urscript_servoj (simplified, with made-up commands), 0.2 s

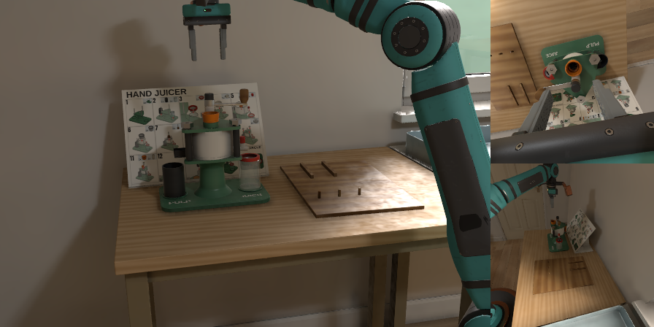R joints -38 15 62 0 103 43, 631 442 387, 0 0 -100, 8 100 0, 60. Camera -672 712 505, 92 -25 -29, -27 -96 -3
servoj([-0.6595, 0.2574, 1.0791, -0.0016, 1.8029, 0.7437])
rq_move(115)

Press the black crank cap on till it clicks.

servoj([-0.6534, 0.2610, 1.0907, -0.0019, 1.7892, 0.7375])
rq_move(166)
